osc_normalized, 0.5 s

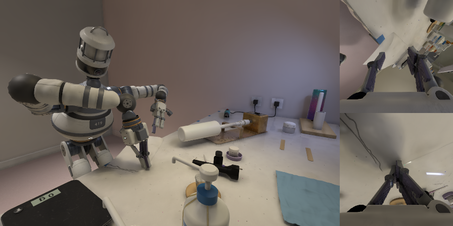R 527 -75 20, 22 12 -97, 5 99 14, 0. L 393 145 73, 43 -67 -61, 72 -16 67, 57. Camera 915 -441 337, -58 78 -23, 80 60 1

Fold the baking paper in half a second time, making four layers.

[0.000, 0.000, 0.000, 0.000, 0.000, 0.000, 1.00, -0.134, 0.100, -0.064, 0.089, -0.420, -0.399, -0.13]
